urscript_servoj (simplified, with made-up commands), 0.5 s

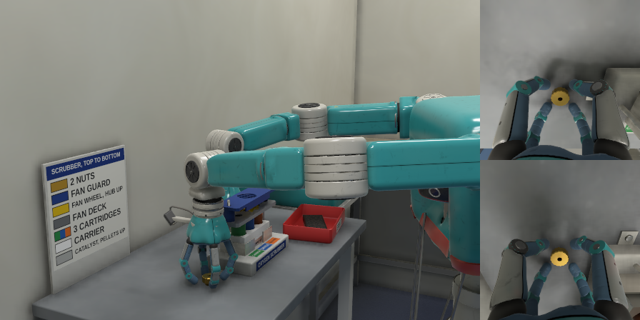R joints 88 28 -77 61 90 -84 -63, 576 -108 817, 0 0 -100, -38 93 0, 45, tips 0 -30 123, 29 0 123, 0 29 123, -29 0 123. L joints 89 35 -83 64 -85 80 -21, 583 158 817, 1 -1 -100, 38 -92 1, 42, tips 0 28 123, 28 0 123, 0 -28 123, -29 0 123. Torso joints 344. Base. Camera 446 1161 1251, 7 -98 -20, -100 -7 -1
right: servoj([1.5282, 0.4897, -1.3364, 1.0578, 1.5677, -1.4705, -1.0941])
right: rq_move(163)
right: set_thumb([0.000, -0.030, 0.123])
right: set_index([0.029, 0.000, 0.123])
right: set_middle([0.000, 0.029, 0.123])
right: set_ring([-0.029, 0.000, 0.123])
left: servoj([1.5542, 0.6193, -1.4494, 1.1237, -1.4794, 1.3945, -0.3703])
left: rq_move(170)
left: set_thumb([0.000, 0.028, 0.123])
left: set_index([0.028, 0.000, 0.123])
left: set_middle([0.000, -0.028, 0.123])
left: set_ring([-0.029, 0.000, 0.123])
set_torso([0.344])
set_base([0.000, 0.000, 0.0000])

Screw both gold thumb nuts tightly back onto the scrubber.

right: rq_move(195)
right: set_thumb([0.000, -0.022, 0.123])
right: set_index([0.020, 0.000, 0.123])
right: set_middle([0.000, 0.020, 0.123])
right: set_ring([-0.020, 0.000, 0.123])
left: rq_move(209)
left: set_thumb([0.000, 0.018, 0.123])
left: set_index([0.017, 0.000, 0.123])
left: set_middle([0.000, -0.017, 0.124])
left: set_ring([-0.020, 0.000, 0.123])
set_base([0.000, 0.000, 0.0001])
